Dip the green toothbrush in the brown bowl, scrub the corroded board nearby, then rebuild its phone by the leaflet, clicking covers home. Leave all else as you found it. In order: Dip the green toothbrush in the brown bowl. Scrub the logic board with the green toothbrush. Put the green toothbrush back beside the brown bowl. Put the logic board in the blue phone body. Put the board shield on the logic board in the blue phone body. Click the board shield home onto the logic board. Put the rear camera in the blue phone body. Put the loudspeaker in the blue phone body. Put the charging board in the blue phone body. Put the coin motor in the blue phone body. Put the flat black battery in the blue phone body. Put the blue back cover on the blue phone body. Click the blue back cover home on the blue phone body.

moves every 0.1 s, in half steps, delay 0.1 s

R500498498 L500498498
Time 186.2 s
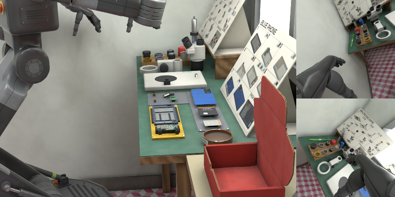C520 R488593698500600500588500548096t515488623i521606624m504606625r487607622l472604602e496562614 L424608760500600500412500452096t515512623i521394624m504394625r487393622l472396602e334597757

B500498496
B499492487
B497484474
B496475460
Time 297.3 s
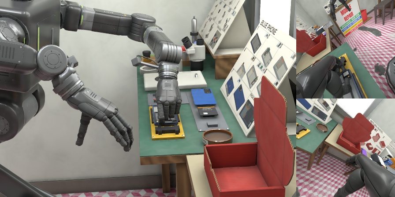C520 R467617488500600500599500485096t515488623i521606624m504606625r487607622l472604602e372545466 L501644574489599499498501600011t517472607i518436608m506456565r490459557l478459552e488588673

Lt500501500i500501500
Li500499500
Lt500502500i500498500
Lt500503500i500497500
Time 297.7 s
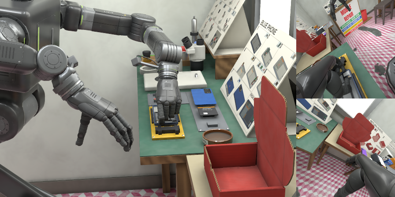C520 R467617488500600500599500485096t515488623i521606624m504606625r487607622l472604602e372545466 L501644574489599499498500600011t517472607i518436608m506456565r490459557l478459552e488588673

Lt500503500i500496500
Li499495500
Li499494501
hold
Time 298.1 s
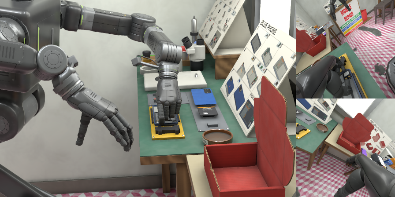C520 R467617488500600500599500485096t515488623i521606624m504606625r487607622l472604602e372545466 L501644574489599499498500600015t517476607i518435607m506456565r490459557l478459552e487588673

Li499495501
Li500495501
hold
hold
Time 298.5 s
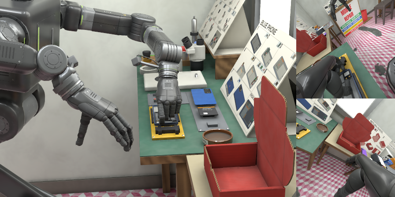C520 R467617488500600500599500485096t515488623i521606624m504606625r487607622l472604602e372545466 L502643574489599499498501600017t518476607i517431608m506456565r490459557l478459552e487588673

hold
Li500500501
L498498502
L498492502i500501501
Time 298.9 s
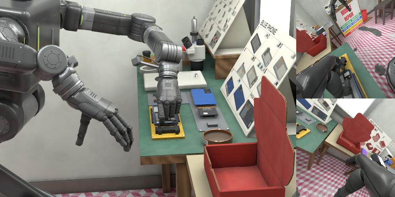C520 R467617488500600500599500485096t515488623i521606624m504606625r487607622l472604602e372545466 L502643574489599499498501600019t517476607i517429608m506456565r490459557l478459552e488588673

L497482506i500501500e504482503
L502464523500492498500
L509452544500482498500i500501499m500501504r500500502l500501502
L510460548500470498500i500501499m500500506r500500504l500500503
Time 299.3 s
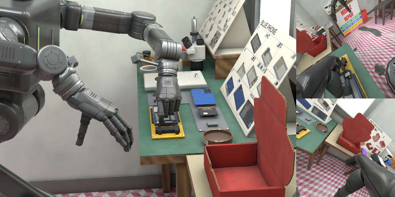C520 R467617488500600500599500485096t515488623i521606624m504606625r487607622l472604602e372545466 L501641575489599499496500600018t517476607i517430609m506456565r490459557l478459552e488585674

L509480542502464498500m500500506r500501503l500501503
L506494537502462498500m500500505r500502504
L508496538502462498500m500500504r500502503l501502504
L507498542502462498500r500501503
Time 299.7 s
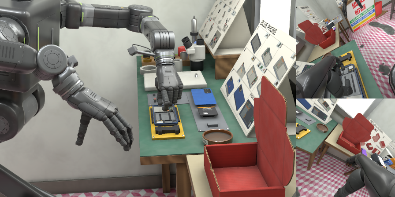C520 R467617488500600500599500485096t515488623i521606624m504606625r487607622l472604602e372545466 L504636583491600498474500597017t517476607i517431608m506456571r490460561l478460555e485581684

L509498544502460498500r500500502
L509500546502460498500l500500502
L509500546502460498500r500499501e483494532
L509502546502460498500r500499501
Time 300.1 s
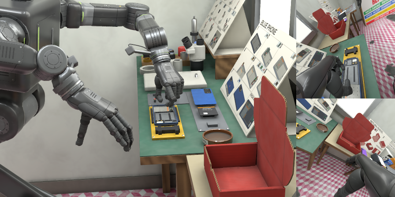C520 R467617488500600500599500485096t515488623i521606624m504606625r487607622l472604602e372545466 L505636591492600497450499587017t517476607i517431608m506456574r490461565l479461559e482581691

L511500546502460498500
L509500546502460498500
L509500546502460498500
L509502546502460498500
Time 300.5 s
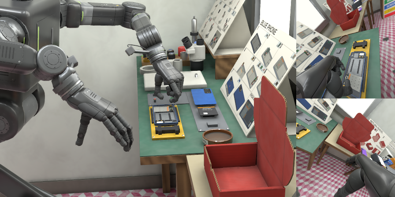C520 R467617488500600500599500485096t515488623i521606624m504606625r487607622l472604602e372545466 L507636600494600497429498570017t517476607i517431608m506456574r490460565l479461560e478581697

L511502546502460498500
L509500546504462499500t500499499
L509500546504460499500
L509500544502460498500e494498511
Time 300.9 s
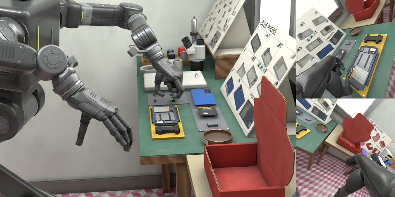C520 R467617488500600500599500485096t515488623i521606624m504606625r487607622l472604602e372545466 L509636609496600497413498549017t517476607i517431608m506456574r490460566l479461560e475582700

L509502544502460498500
L509500544502462498500
L511498546504462499500
L511500546504462499500
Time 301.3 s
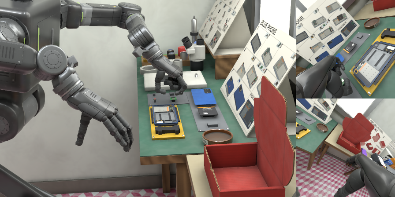C520 R467617488500600500599500485096t515488623i521606624m504606625r487607622l472604602e372545466 L511637617498600498403498524016t517475606i517431608m506456574r490460566l479461560e474582703

L509502544502462498500
L506502535502468498500
L506502527502476498500
L503502517502486498500
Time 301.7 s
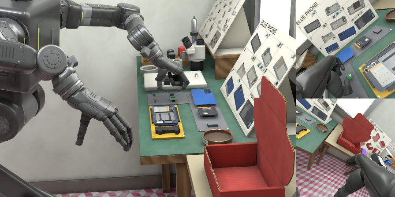C520 R467617488500600500599500485096t515488623i521606624m504606625r487607622l472604602e372545466 L513637625499600499400499500016t517475606i517431608m506456574r490460566l479461560e473583704

L501504508
hold
hold
hold
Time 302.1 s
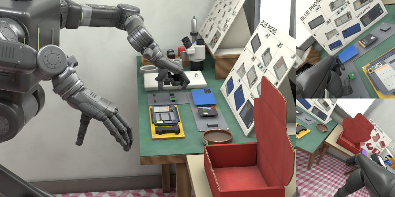C520 R467617488500600500599500485096t515488623i521606624m504606625r487607622l472604602e372545466 L514638627500600500400500494016t517475606i517431608m506456574r490460566l479461560e473584704

L501512496500502500500
L501524494500504500500
L499532494
L500530498e501508496
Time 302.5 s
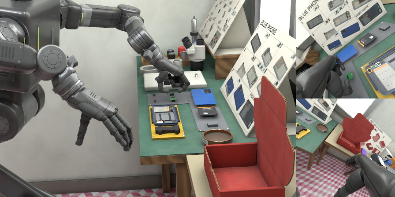C520 R467617488500600500599500485096t515488623i521606624m504606625r487607622l472604602e372545466 L514640626500600500400500495016t517475606i517431608m506456574r490460566l479461560e473585703

L500522500
L500514502
hold
hold
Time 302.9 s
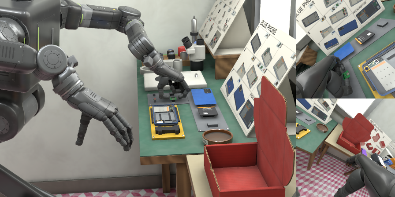C520 R467617488500600500599500485096t515488623i521606624m504606625r487607622l472604602e372545466 L514645626500600500400500496016t517475606i517431608m506456574r490460566l479461560e473586703

hold
Lt500498500i500503500
Lt500496500i501505500
Li501505500
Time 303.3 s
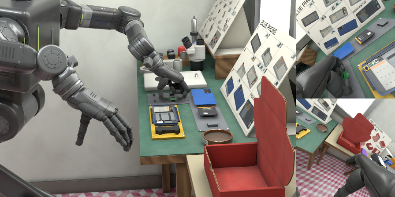C520 R467617488500600500599500485096t515488623i521606624m504606625r487607622l472604602e372545466 L514645626500600500400500496016t517474606i517431608m506456574r490460566l479461560e473586703

Lt500497500i501505500
Li500505500
Lt500498500i500505500
Lt500501500i500501499
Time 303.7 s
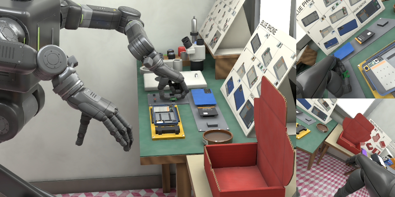C520 R467617488500600500599500485096t515488623i521606624m504606625r487607622l472604602e372545466 L514645626500600500400500496009t517471606i518437608m506456574r490460566l479461560e473586703

Lt500498499i501502498m500500497r500500498l500500498
Lr500500497l501500497
Lt500496499i500504499m500500497
Li500504499m500500497r500500497l501499497
